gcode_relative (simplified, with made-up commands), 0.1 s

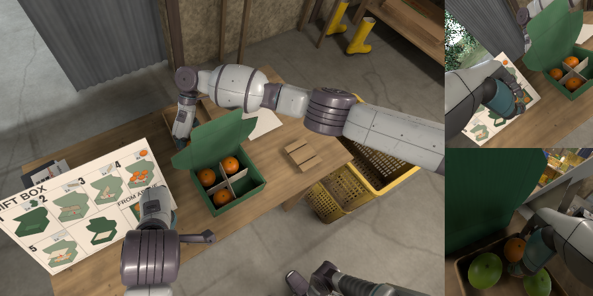R 771 55 54, -17 -6 -98, -34 94 0, 47, tips 21 12 153, 22 104 155, 9 54 93. L 554 295 241, 1 -1 -100, -93 36 -1, 14, tips 22 -41 153, 30 -75 154, 6 -75 155. Base. Camera 353 322 910, 34 -35 -87, -66 -75 5

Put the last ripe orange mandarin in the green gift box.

T1 G91 G1 X0.2 Y-0.8 Z-3.4 A0.0 B0.0 C0.0 S47.4
T2 G91 G1 X0.0 Y0.0 Z0.0 A0.0 B0.0 C0.0 S14.0
